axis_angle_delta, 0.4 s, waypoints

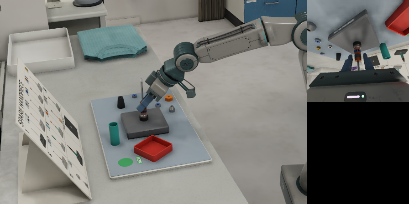R 633 -66 93, 62 -15 -77, 24 97 1, 33. Base. Camera 529 1363 852, 4 -88 -47, -100 -2 -5

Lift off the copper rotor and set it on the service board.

position: 0.0 0.0 1.3; gripper: 0.0
